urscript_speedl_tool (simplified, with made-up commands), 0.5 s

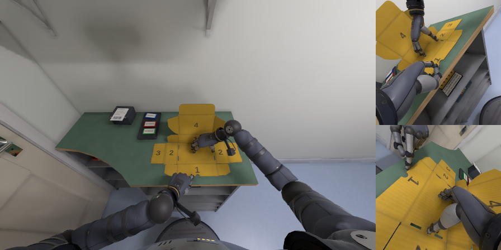R 86 597 363, -1 100 9, -100 -1 2, 89, tips 13 -5 125, 20 99 125, 3 99 125, -13 101 122, -27 100 105. L -13 609 178, 4 99 9, -41 10 -91, 0, tips 33 -78 95, 29 -104 123, 6 -40 64, -10 -38 59, -22 -37 54. Base. Head -2 47. Camera 1463, 0 73 68, 100 0 0

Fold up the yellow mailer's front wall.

right: speedl(in_tool([0.000, 0.000, 0.000, 0.00, 0.00, 0.00]), a=5)
right: rq_move(17)
right: set_thumb([0.000, 0.000, 0.000])
right: set_index([0.000, 0.000, 0.000])
right: set_middle([0.000, 0.000, 0.000])
right: set_ring([0.000, 0.000, 0.000])
right: set_little([0.000, 0.000, 0.000])
left: speedl(in_tool([-0.002, -0.002, 0.012, 0.37, -0.01, 0.00]), a=5)
left: rq_move(255)
left: set_thumb([0.000, 0.000, 0.000])
left: set_index([-0.001, -0.006, -0.003])
left: set_middle([0.000, 0.000, 0.000])
left: set_ring([0.000, 0.000, 0.000])
left: set_little([0.000, 0.000, 0.000])
set_base([0.000, 0.000, 0.000])
set_head([0.00, 0.00])
